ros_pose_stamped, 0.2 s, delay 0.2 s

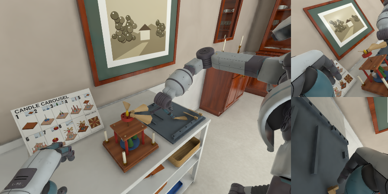R 623 -136 58, -36 -40 -85, 70 -71 4, 14, tips 22 34 153, 23 82 155, 9 55 93. L 559 600 296, 37 -35 -86, -61 60 -51, 62, tips 22 -17 153, 30 -99 154, 6 -99 154. Camera 224 640 664, 56 -68 -47, -77 -63 -2
right_pose: {position: {x: 0.6228, y: -0.1362, z: 0.0583}, orientation: {x: 0.891, y: 0.360, z: -0.250, w: 0.122}}
right_gripper: {position: 0.0141}
right_thumb: {thumb_x: 0.0216, thumb_y: 0.0339, thumb_z: 0.1531}
right_index: {index_x: 0.0230, index_y: 0.0821, index_z: 0.1550}
right_middle: {middle_x: 0.0086, middle_y: 0.0546, middle_z: 0.0931}
left_pose: {position: {x: 0.5594, y: 0.5996, z: 0.2958}, orientation: {x: -0.373, y: 0.889, z: -0.244, w: 0.107}}
left_gripper: {position: 0.0616}
left_thumb: {thumb_x: 0.0215, thumb_y: -0.0171, thumb_z: 0.1533}
left_index: {index_x: 0.0297, index_y: -0.0994, index_z: 0.1545}
left_middle: {middle_x: 0.0060, middle_y: -0.0988, middle_z: 0.1545}

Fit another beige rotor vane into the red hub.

right_pose: {position: {x: 0.6130, y: -0.1481, z: 0.0329}, orientation: {x: 0.891, y: 0.360, z: -0.249, w: 0.122}}
right_gripper: {position: 0.0136}
right_thumb: {thumb_x: 0.0216, thumb_y: 0.0332, thumb_z: 0.1532}
right_index: {index_x: 0.0226, index_y: 0.0819, index_z: 0.1551}
right_middle: {middle_x: 0.0085, middle_y: 0.0548, middle_z: 0.0923}
left_pose: {position: {x: 0.5594, y: 0.5997, z: 0.2958}, orientation: {x: -0.373, y: 0.889, z: -0.244, w: 0.107}}
left_gripper: {position: 0.0618}
left_thumb: {thumb_x: 0.0217, thumb_y: -0.0170, thumb_z: 0.1533}
left_index: {index_x: 0.0297, index_y: -0.0997, index_z: 0.1548}
left_middle: {middle_x: 0.0060, middle_y: -0.0990, middle_z: 0.1545}
